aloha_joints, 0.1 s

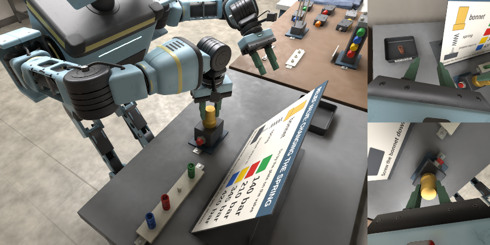R joints 128 2 -94 81 -79 88 111, 488 59 113, -1 0 -100, -55 -83 0, 34. L joints 94 69 -51 125 -117 67 37, 550 287 189, 72 -24 -65, -31 -95 0, 44. Torso joints 389. Base. Camera 837 -422 646, -50 52 -69, 74 67 -4
[1.635, 1.202, -0.892, 2.187, -2.035, 1.172, 0.641, 0.40, 2.239, 0.040, -1.647, 1.408, -1.375, 1.530, 1.940, 0.31, 0.389, 0.000, 0.000, 0.000]

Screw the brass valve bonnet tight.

[1.633, 1.202, -0.893, 2.187, -2.036, 1.171, 0.641, 0.40, 2.259, 0.037, -1.673, 1.401, -1.346, 1.514, 2.217, 0.22, 0.390, 0.000, 0.000, 0.000]
